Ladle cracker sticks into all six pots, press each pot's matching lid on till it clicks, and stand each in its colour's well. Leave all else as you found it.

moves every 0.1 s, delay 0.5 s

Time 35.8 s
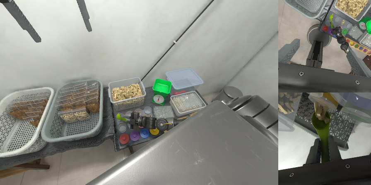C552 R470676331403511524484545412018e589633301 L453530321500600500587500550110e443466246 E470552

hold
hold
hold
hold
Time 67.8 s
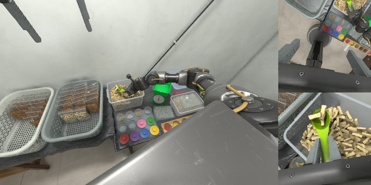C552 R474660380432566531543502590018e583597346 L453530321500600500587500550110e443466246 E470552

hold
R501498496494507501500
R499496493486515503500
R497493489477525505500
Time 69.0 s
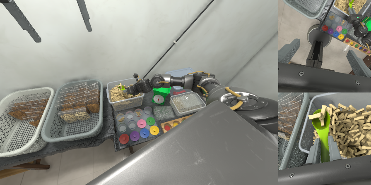C552 R474654375437569536575543550018e581600345 L453530321500600500587500550110e443466246 E470552

R496484502477526535500
R498485504475524535500
R500489506474520535500
R504492507472515537500e508521472
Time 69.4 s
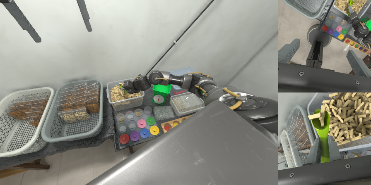C552 R471648373431564534566575492018e584605340 L453531321500600500587500550110e443466246 E470552

R507497508471512538500e506520472
R510499509470510538500
R510502508471509537500
R509503507476508531500
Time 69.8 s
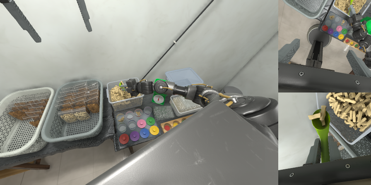C552 R470642375418538543508582444018e589616328 L453530321500600500587500550110e443466246 E470552

R506503505483506522500
R503501502491503512500
hold
hold
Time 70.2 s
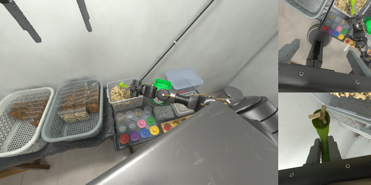C552 R473641378412514545467550420018e589625316 L453531321500600500587500550110e443466246 E470552

R500500500500500500500
R500500500
hold
hold
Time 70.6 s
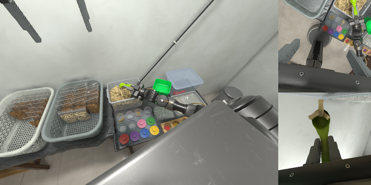C552 R475642380413500550452521415018e587629311 L453531321500600500587500550110e443466246 E470552

hold
hold
R498498498507498492500
R495496496514496483500
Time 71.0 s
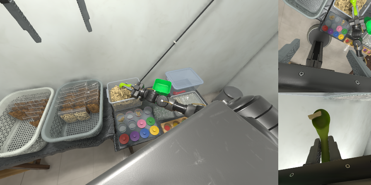C552 R475642380413499550451521415018e587629310 L453531321500600500587500550110e443466246 E470552

R491494494522493472500
R489495492528491464500
R490496492532490460500
R491499491532489460500
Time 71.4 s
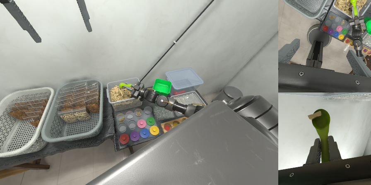C552 R475642379413501549453525415018e588629311 L453531321500600500587500550110e443466246 E470552

R494504492531485462500
R498509494529480463500
R502513497527476464500
R504514498525473464500
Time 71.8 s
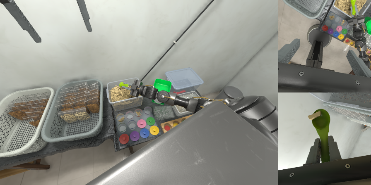C552 R471640377413521544478564427018e590620323 L453531321500600500587500550110e443466246 E470552

R506515499524472464500
R509513501524471465500
R513511505521466469500
R519508510516461473500
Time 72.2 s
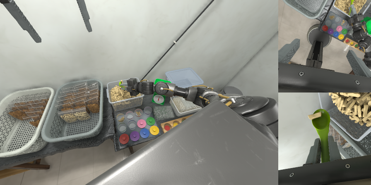C552 R470642374422548540534587463018e587609336 L453531321500600500587500550110e443466246 E470552

R523505515512456476500
R524502519509454477500
R521500521508453478500
R518499522508453478500
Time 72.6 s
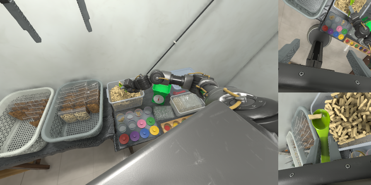C552 R474649375439573530579558522018e579598347 L453531321500600500587500550110e443466246 E470552

R513499522508452478500
R509498522508453478500e438458514
R505499520509454478500e432453509
R504502520509457479500e431457501
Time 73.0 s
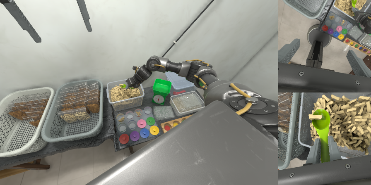C552 R483650382453588507561526575018e571583355 L453531321500600500587500550110e443466246 E470552

R502516515507469484500e441482495
R499531509505483489500
R496542502503493493500
R493544499502497496500
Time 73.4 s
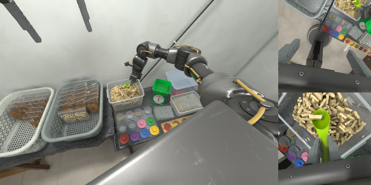C552 R487650390478597495513508599018e549567361 L453531321500600500587500550110e443466246 E470552

R490540496
R486533495
R485528495500500501500
R485525495500500503500
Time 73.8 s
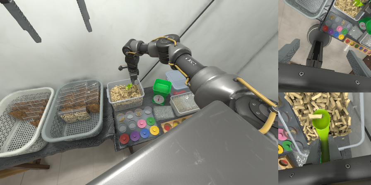C552 R488660395501600499475501597018e529566358 L453531321500600500587500550110e443466247 E470552

R485520495498500508500
R485515495496500513500
R485510495494500519500
R485506495493500523500
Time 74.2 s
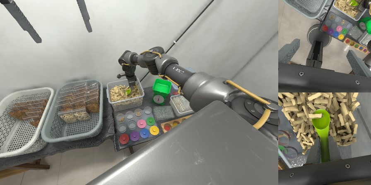C552 R484673394502600500474501597018e516577350 L453531321500600500587500550110e443466246 E470552

R485500496493500524500
R485494495494500522500
R487486496495500518500
R493480496496501514500
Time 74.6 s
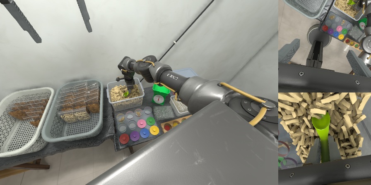C552 R479680393491600497474501597018e519582350 L453531321500600500587500550110e443466247 E470552

R502474496497507512500
R510470495498514510492
R515469494497520507490
R510480495497515504500
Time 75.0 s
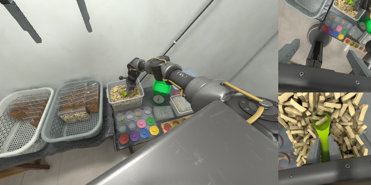C552 R473679391462592489474501597018e533584354 L453531321500600500587500550110e443466246 E470552

R503492497498507502500
hold
R498501500
hold
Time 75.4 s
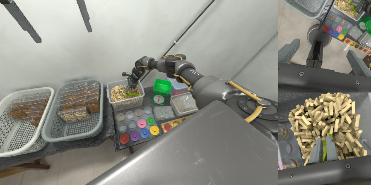C552 R475668389448585492487501599008e557583357 L453531321500600500587500550110e443466246 E470552

hold
hold
hold
hold
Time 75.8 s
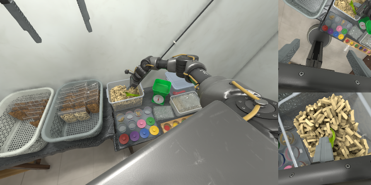C552 R477665389445583496497503600000e561583357 L453531321500600500587500550110e443466247 E470552

hold
hold
hold
hold
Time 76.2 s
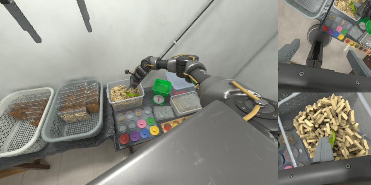C552 R476665389445583495497503600000e560583357 L453531321500600500587500550110e443466246 E470552

hold
hold
hold
hold
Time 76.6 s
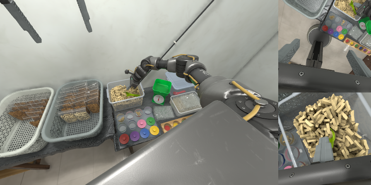C552 R477665389445583495497503600000e561583357 L453531321500600500587500550110e443466246 E470552

hold
hold
hold
hold
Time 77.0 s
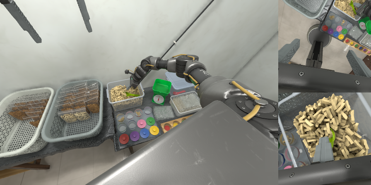C552 R477665389445583495497503600000e561583357 L453531321500600500587500550110e443466246 E470552

R503502500500503499540
R507504499500506497540
R515507498501511494540
R522509498501516491540
